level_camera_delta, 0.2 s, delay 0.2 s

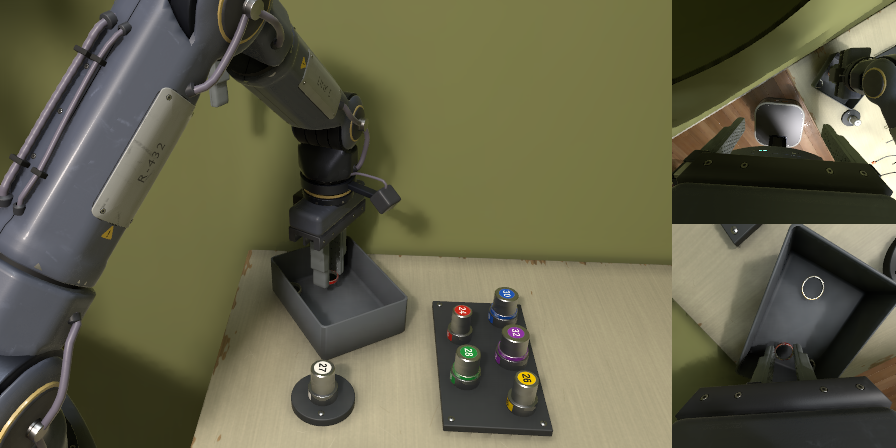R -9 553 737, 0 100 0, -54 0 -84, 26. L -181 300 772, 0 100 0, 78 0 -62, 110. Camera 586, 0 54 84, 100 0 0

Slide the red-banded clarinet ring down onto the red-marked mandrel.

R509442494500500500475 L500500500500500500500
